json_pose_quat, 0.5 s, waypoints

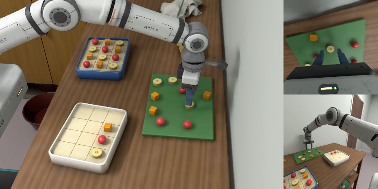R 774 93 57, -1 -1 -100, -13 -99 1, 45. Base. Camera 756 -776 840, -12 74 -67, 99 13 -3
{"arm": {"position": [0.774, 0.093, 0.057], "rotation": [0.003, 0.998, -0.065, -0.004], "gripper": 0.045}, "base": [0.000, 0.000, 0.000]}

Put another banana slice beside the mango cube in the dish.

{"arm": {"position": [0.773, 0.093, 0.028], "gripper": 0.041}}
